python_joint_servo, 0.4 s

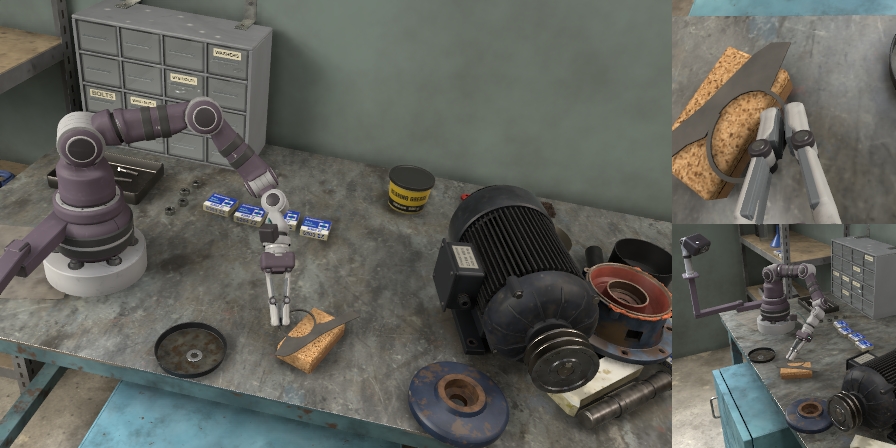R joints -29 73 -20 77 37 28 -106, 353 -72 44, 28 -72 -64, -94 -35 0, 3. Camera 483 -769 711, -7 83 -56, 98 17 12
arm.servo_j([-0.511, 1.267, -0.343, 1.341, 0.638, 0.491, -1.858])
arm.gripper.move(0.003)

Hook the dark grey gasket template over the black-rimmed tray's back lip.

arm.servo_j([-0.515, 1.245, -0.346, 1.355, 0.638, 0.494, -1.866])
arm.gripper.move(0.000)
